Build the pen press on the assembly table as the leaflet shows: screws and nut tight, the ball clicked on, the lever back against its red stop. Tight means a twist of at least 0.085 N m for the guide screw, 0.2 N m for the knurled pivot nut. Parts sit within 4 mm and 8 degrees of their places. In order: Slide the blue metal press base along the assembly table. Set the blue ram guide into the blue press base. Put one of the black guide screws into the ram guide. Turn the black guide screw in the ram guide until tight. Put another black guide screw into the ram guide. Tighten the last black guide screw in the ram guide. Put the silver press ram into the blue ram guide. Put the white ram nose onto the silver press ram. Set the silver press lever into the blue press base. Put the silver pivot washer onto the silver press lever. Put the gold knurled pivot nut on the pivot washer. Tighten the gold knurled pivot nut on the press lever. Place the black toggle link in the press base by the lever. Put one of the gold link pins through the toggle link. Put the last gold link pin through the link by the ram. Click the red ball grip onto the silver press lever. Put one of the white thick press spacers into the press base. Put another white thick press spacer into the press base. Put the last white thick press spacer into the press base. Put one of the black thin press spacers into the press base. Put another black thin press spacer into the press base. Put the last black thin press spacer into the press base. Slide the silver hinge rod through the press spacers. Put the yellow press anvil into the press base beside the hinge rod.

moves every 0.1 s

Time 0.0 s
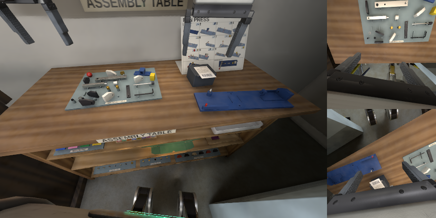C548 R526531331500600500401500510110e580487284 L415526340500600500599500490110e392482273 E505548

hold
R500498500 L500498500
R500493500e500493500 L500493500e500493500
R500486500e500485500 L500486500e500485500
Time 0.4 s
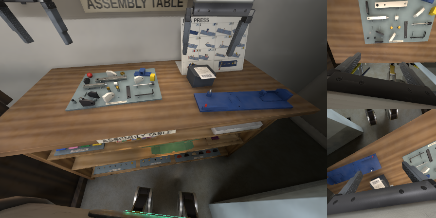C548 R526530331500600500401500510110e580488284 L415525340500600500599500490110e392483273 E505548

R500479500e500480500 L500479500e500480500
R500475500e499478500 L500475500e501478500
R500476500e499478500 L500476500e501478500
R500477500e499479500 L500477500e501479500
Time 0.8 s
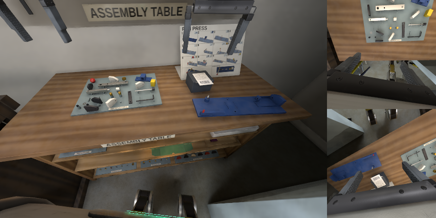C548 R526529331500600500401500510110e579488284 L415524340500600500599500490110e392483273 E505548

R500480500e500480500 L500480500e500480500
R500480500e500480500 L500481500e500480500
R500481500e500480500 L500481500e500480500
R500480500e500480500 L500480500e500480500
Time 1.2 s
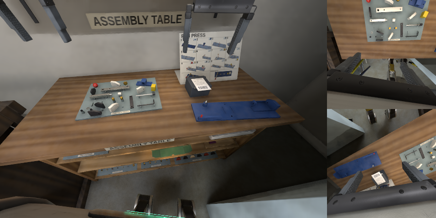C548 R526529331500600500401500510110e579488284 L415524340500600500599500490110e392483273 E505548

R500481500e500480500 L500480500e500480500
R500481500e500480500 L500481500e500480500
R500481500e500481500 L500482500e499481500
R500485500e501482501 L500485500e498482500
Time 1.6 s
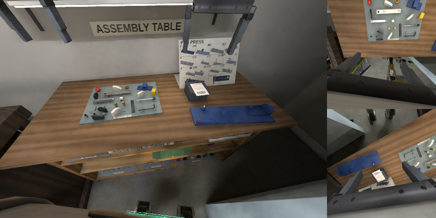C548 R526529331500600500401500510110e579488284 L415524340500600500599500490110e392483273 E505548

R500491500e502487501 L500491500e498487500
hold
hold
hold
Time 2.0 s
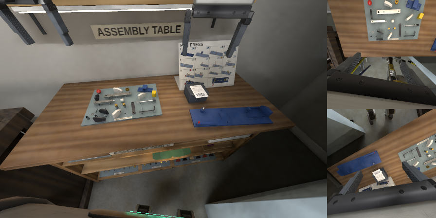C548 R526531331500600500401500510110e580487285 L415526340500600500599500490110e391482273 E505548

hold
hold
B500500505
B500500515
B500500527
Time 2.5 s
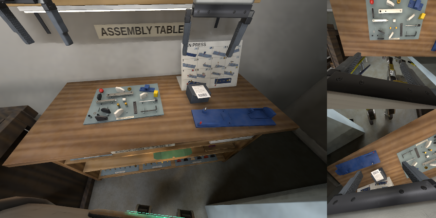C548 R526531331500600500401500510110e580487284 L415526340500600500599500490110e392482274 E505548

R499500500 L499500499 B500500537
R499500500 L499500499 B500500547
R499500500 B500500556
L499500500 B500500563
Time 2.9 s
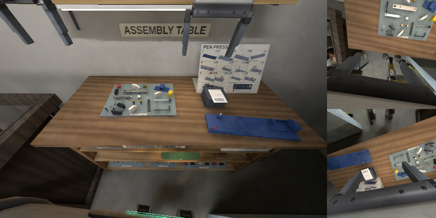C548 R526531331500600500401500510110e581487282 L415526340500600500599500490110e392482275 E505548

R499500500 B500500569
R499500500 L499500499 B500500573
B500500576
B500500577
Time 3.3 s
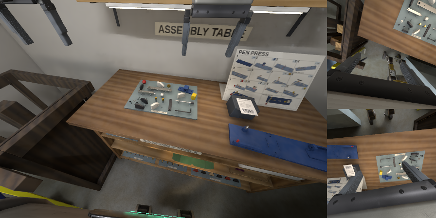C548 R526531332500600500401500510110e581487282 L415526340500600500599500490110e393482276 E505548

B500500576
B500500572
B500500568
B500500563
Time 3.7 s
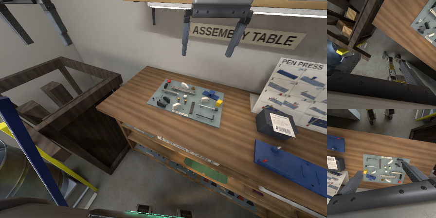C548 R526531332500600500401500510110e581487283 L415526340500600500599500490110e392482275 E505548

B500500555
B500500546
R501500500 L501499501 B500500537
B500500526
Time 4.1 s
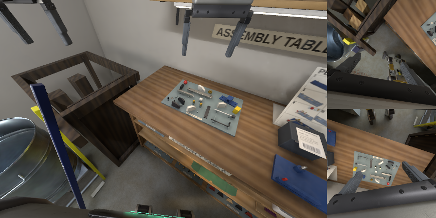C548 R526531332500600500401500510110e580487284 L415525340500600500599500490110e392482274 E505548

R501500500 B500500515
R502500500 L502500501 B503500503
B513500491
B528499479
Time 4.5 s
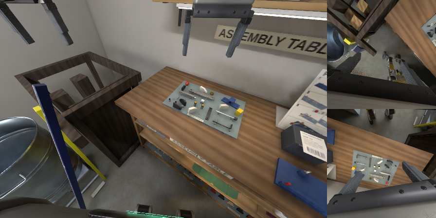C548 R526530332500600501401500510110e579487285 L415525340500600501599500490110e391482272 E505548

B543499470
L501502504 B551499464
R501501502 B551499464
B545498468
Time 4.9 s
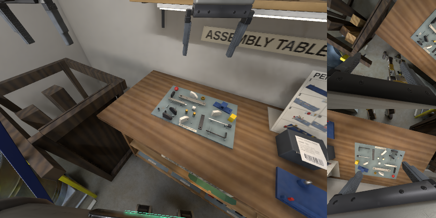C548 R526531331500600500401500510110e579487282 L415526340500600500599500490110e391482269 E505548

B533499476
B517500487
R498498497
R498498496 L498499496
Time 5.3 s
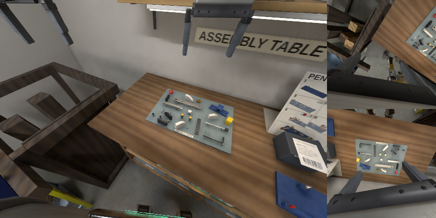C548 R526530331500600500401500510110e580487285 L415526340500600500599500490110e392482273 E505548

hold
hold
hold
hold
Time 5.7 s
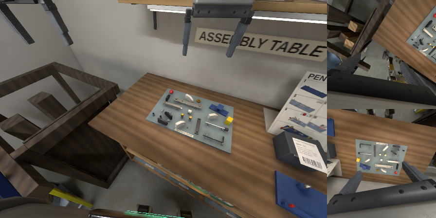C548 R526531331500600500401500510110e580487284 L415526340500600500599500490110e391482273 E505548

hold
E490500
E465500
E432500
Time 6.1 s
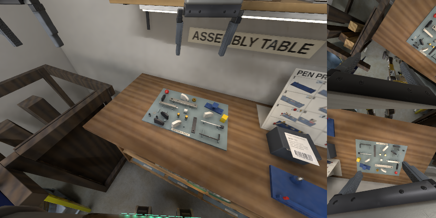C548 R518531334500600500400500502110e576487291 L407526333500600500600500498110e389482264 E501548

E401500
E382500
E381500
E397500
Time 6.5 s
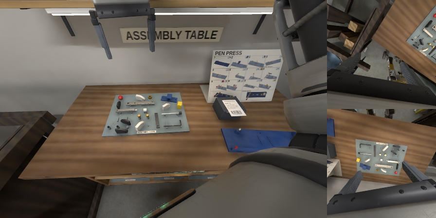C548 R474531334500600500408500460110e544487319 L373526287500600500592500540110e385482217 E476548

E430500
hold
hold
hold
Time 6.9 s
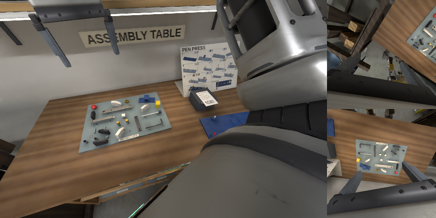C548 R450531326500600500421500439110e522487328 L363526256500600500580500561110e392482191 E462548

hold
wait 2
R502501500500501500460
R513505502500507500460
R527509504500514500460
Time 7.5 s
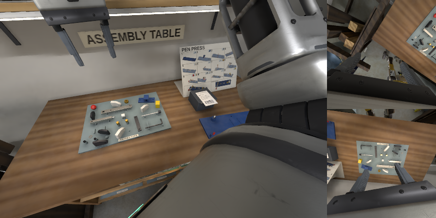C548 R454532326500600500416500445070e524487329 L363526256500600500579500561110e392482191 E462548

R539513505500520500471
R546516506500524500500
R550518506500525500500e551507504
R550518506500525500500e551509501
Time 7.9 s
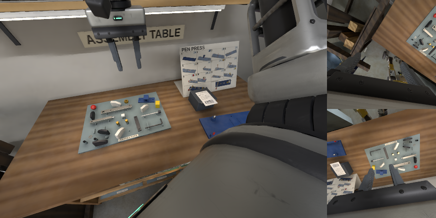C548 R475539329499600501402500478042e544490332 L363526256500600500579500561110e392482191 E462548

R550518506500526500500e550514499
R550518507499526500500e549518496
R550518507499525499500
R550517506500525499500
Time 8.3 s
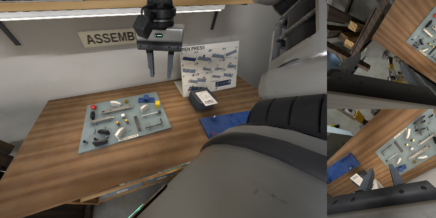C548 R497547331499600500402499518042e566498330 L363526256500600500579500561110e392482191 E462548

R550517506500526499500
R550518506500526499500
R550518507500526499500
R550518507500526499500
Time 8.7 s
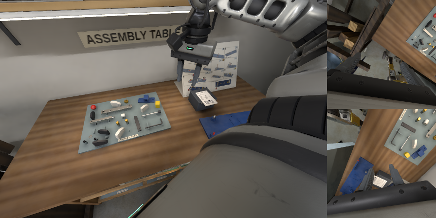C548 R519555334499600500416499555042e586515323 L363526256500600500579500561110e392482191 E462548

R550518507500525499500
R550518507500525499500
R550518507500526499500e524543466
R551518506500526499500e523533460
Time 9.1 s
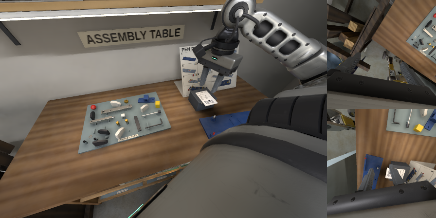C548 R541564336499600500444499583042e599536310 L363526256500600500579500561110e392482191 E462548

R552517507500526499500e521521457
R551517507500525499500e519510457
R551518507500525499500e517502457
R551518507500526499500e514493460
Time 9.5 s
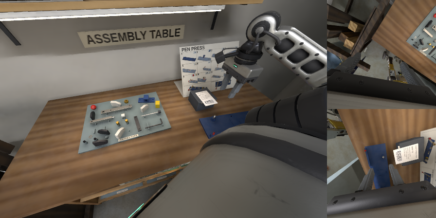C548 R563572339499600500480500598042e608543290 L363526256500600500579500561110e392482191 E462548

R551517507500526499500e512485463
R551517507500525499500e509480469
R550517507501525499500e507478472
R550518507501526499500
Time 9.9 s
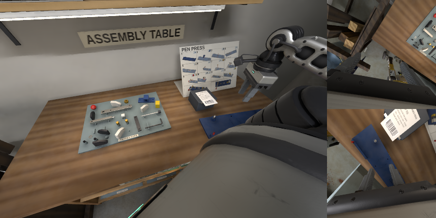C548 R586580341500600500520500598042e612535276 L363526256500600500579500561110e392482191 E462548

R550518507500526500500
R550518507500526500500
R550518507500525499500e500503496
R550518506500525499500e499506501
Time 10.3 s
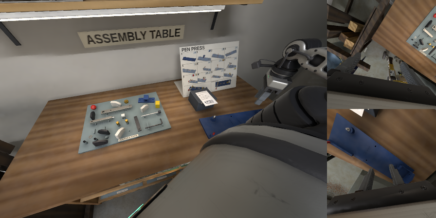C548 R608588344500600499556501583042e612534272 L363526256500600500579500561110e392482191 E462548

R549518506501526500500e499506503
R549519507501526500500e499505508
R549519507500525500500e499503516
R549517508500525499500e497504519
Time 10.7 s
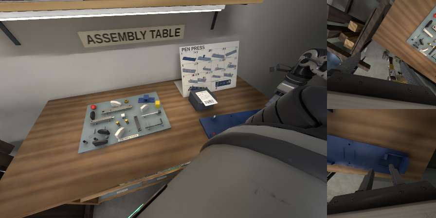C548 R631596346499600500584501554042e612536276 L363525256500600500579500561110e392482191 E462548

R549517507500525499500
R546517508501524500500
R539515507501521500500
R530512506500516499500
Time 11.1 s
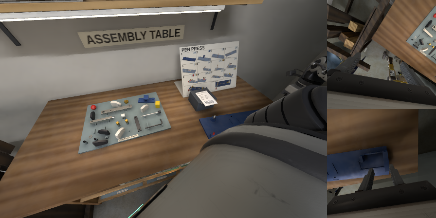C548 R650603348499600500597501522042e609538288 L363526256500600500579500561110e392482191 E462548

R517506504500509499500
hold
hold
hold
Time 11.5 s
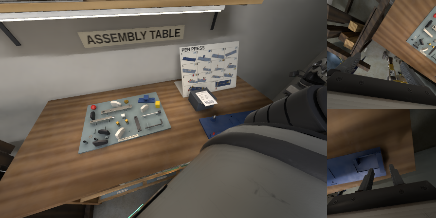C548 R652604349500600500598500518042e607538294 L363526256500600500579500561110e392482191 E462548

R499508498
R499517495
R500520495
R500519498
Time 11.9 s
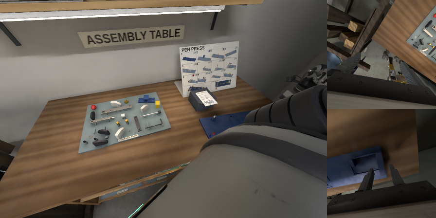C548 R652611347500600500598500518042e607540293 L363526256500600500579500561110e392482191 E462548

R500518499
R500516500
R500512500
R500507500
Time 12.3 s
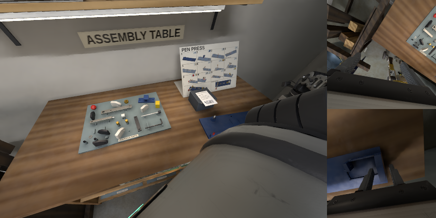C548 R652617347500600500598500518042e606544295 L363526256500600500579500561110e392482191 E462548

R500503500
hold
hold
R500500500500500499460
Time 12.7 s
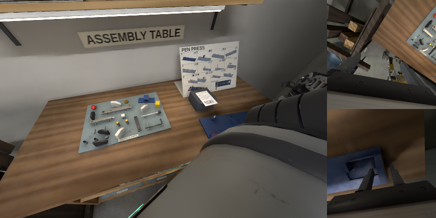C548 R652618347500600500598500518042e606544295 L363526256500600500579500561110e392482191 E462548

R500500500500500499460
R500500500500500500463
hold
R499499500
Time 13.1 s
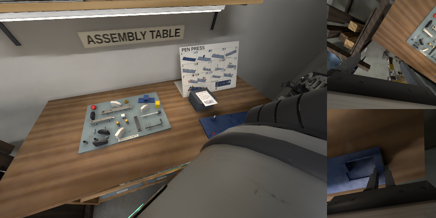C548 R652618347500600500598500517016e606544295 L363526256500600500579500561110e392482191 E462548

R496497499
R492494499e505499487
R485492497
R478492496
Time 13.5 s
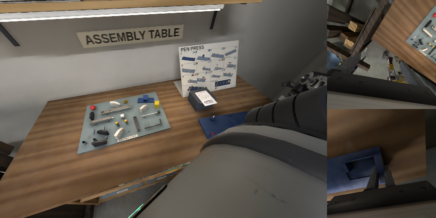C548 R649618345500600500599500517015e606544290 L363525256499600500579501561110e391482190 E462548

R473491497
R472491499 L495503498
R475491499 L497502499
R475491499
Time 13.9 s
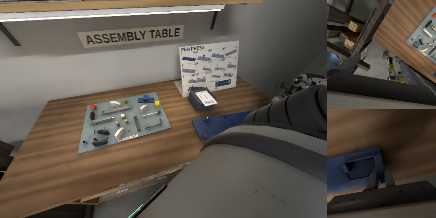C548 R641618344500600500599500517016e609543282 L363525256500600500579500561110e391482190 E462548

R475490498
R474490499e502499486
R474490499
R474491499
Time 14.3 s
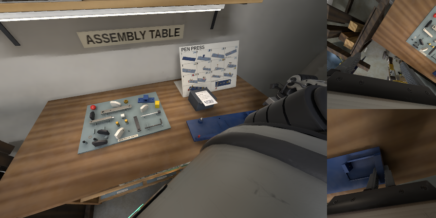C548 R633617343501600500599500517016e610542277 L363525256500600500579500561110e391482190 E462548

R475490498
R475490498
R474489498
R474489498
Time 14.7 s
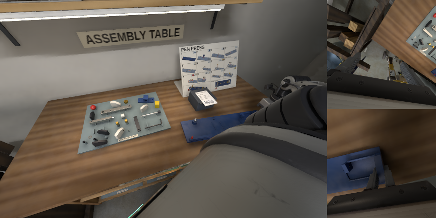C548 R624617341500600500599500517016e610541273 L363525256500600500579500561110e391482190 E462548

R474489499
R475489498e500501493
R474489498e500501493
R476490498
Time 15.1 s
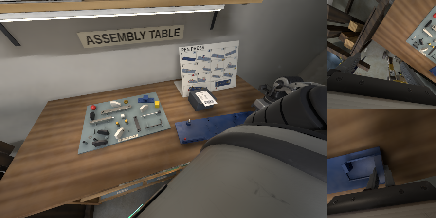C548 R616617340501600500599499517016e610542270 L363525256500600500579500561110e391482190 E462548

R485492500
R496494502
R500493503
hold
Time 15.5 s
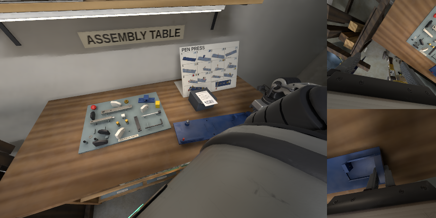C548 R616618340500600500599500517016e611542271 L363526256500600500579500561110e392482191 E462548

hold
R500493503501499500516
hold
hold
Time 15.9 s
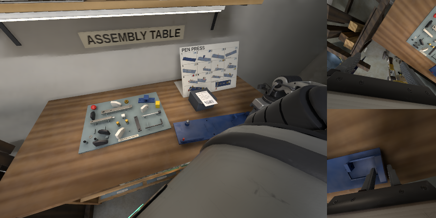C548 R616616341500600501598500517032e611541271 L363526256500600500579500561110e392482191 E462548

hold
R500494500
R500481500
R494473497500500500514
